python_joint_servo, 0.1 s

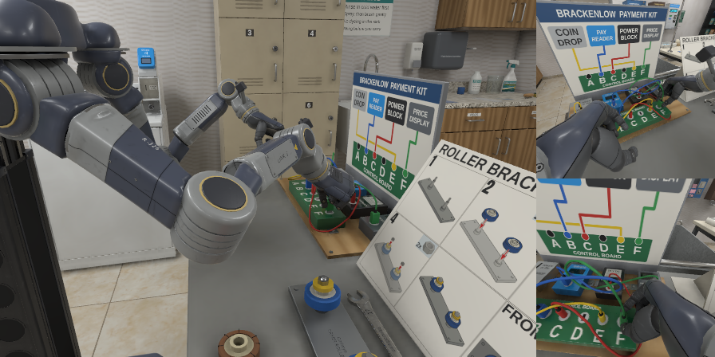R joints 26 63 -81 80 39 -55 82, 610 -3 74, 5 52 -85, 97 -22 -7, 4, tips 5 33 124, 16 58 126, 7 45 63, -11 43 56, -22 42 51. L joints 39 31 -25 103 51 -92 14, 502 183 144, -5 -57 -82, -100 8 0, 19, tips 16 -23 124, 15 -71 125, 7 -44 74, -10 -41 66, -21 -39 60. Torso joints 565. Base. Camera 305 -746 426, 18 92 -35, 98 -19 0
right.servo_j([0.447, 1.099, -1.417, 1.395, 0.687, -0.963, 1.435])
right.gripper.move(0.004)
right.move_thumb(0.005, 0.033, 0.124)
right.move_index(0.016, 0.058, 0.126)
right.move_middle(0.007, 0.045, 0.063)
right.move_ring(-0.011, 0.043, 0.056)
right.move_little(-0.022, 0.042, 0.051)
left.servo_j([0.688, 0.536, -0.442, 1.796, 0.891, -1.605, 0.250])
left.gripper.move(0.019)
left.move_thumb(0.016, -0.023, 0.124)
left.move_index(0.015, -0.071, 0.125)
left.move_middle(0.007, -0.044, 0.074)
left.move_ring(-0.010, -0.041, 0.066)
left.move_little(-0.021, -0.039, 0.060)
torso.move(0.565)
base.move(0.000, 0.000, 0.000)

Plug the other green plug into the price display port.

right.servo_j([0.444, 1.093, -1.424, 1.391, 0.677, -0.964, 1.438])
right.gripper.move(0.000)
right.move_thumb(0.009, 0.051, 0.119)
right.move_index(0.019, 0.041, 0.119)
right.move_ring(-0.011, 0.043, 0.055)
right.move_little(-0.021, 0.042, 0.051)
left.servo_j([0.687, 0.538, -0.442, 1.794, 0.891, -1.604, 0.251])
left.move_index(0.015, -0.070, 0.125)
left.move_little(-0.022, -0.039, 0.059)
